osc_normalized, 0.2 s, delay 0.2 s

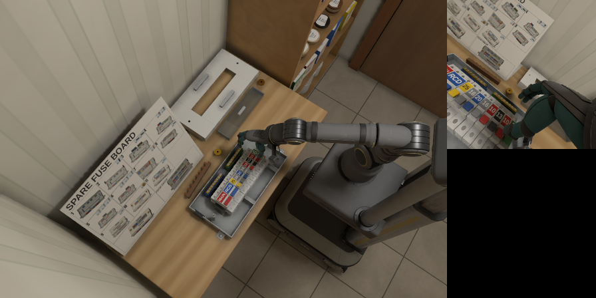R 392 260 111, -5 18 -98, 100 2 -5, 57, tips 13 6 104, 20 75 105, 5 77 105. Base. Camera 218 705 1290, 19 -31 -93, -81 -58 3

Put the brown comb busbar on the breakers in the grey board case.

[0.050, 0.081, 0.053, -0.011, -0.017, 0.008, 0.42, -0.004, 0.025, 0.001, 0.000, -0.040, 0.002, 0.000, -0.047, 0.000, 0.000, 0.000, 0.000]
